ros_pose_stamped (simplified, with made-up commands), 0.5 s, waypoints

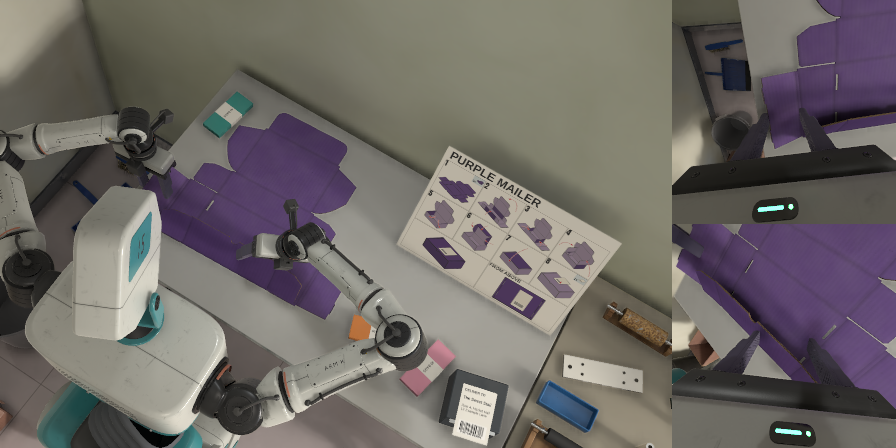R 393 -63 34, 1 43 -90, 51 -78 -36, 89. L 411 236 52, 0 -6 -100, 2 -100 6, 57. Base. Camera -180 -405 1686, 40 13 -91, 48 -87 9
right_pose: {position: {x: 0.3929, y: -0.0633, z: 0.0337}, orientation: {x: -0.941, y: -0.257, z: -0.063, w: 0.210}}
right_gripper: {position: 0.0888}
left_pose: {position: {x: 0.4107, y: 0.2364, z: 0.0523}, orientation: {x: 0.999, y: 0.012, z: 0.000, w: 0.032}}
left_gripper: {position: 0.0568}
base: {forward: 0.0000, left: 0.0000, turn_left: 0.000}

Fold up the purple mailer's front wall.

right_pose: {position: {x: 0.3939, y: -0.0638, z: 0.0162}, orientation: {x: -0.940, y: -0.259, z: -0.058, w: 0.217}}
right_gripper: {position: 0.0900}
left_pose: {position: {x: 0.4130, y: 0.2040, z: 0.0816}, orientation: {x: 0.999, y: 0.010, z: -0.002, w: 0.040}}
left_gripper: {position: 0.0559}
base: {forward: 0.0002, left: -0.0001, turn_left: 0.000}
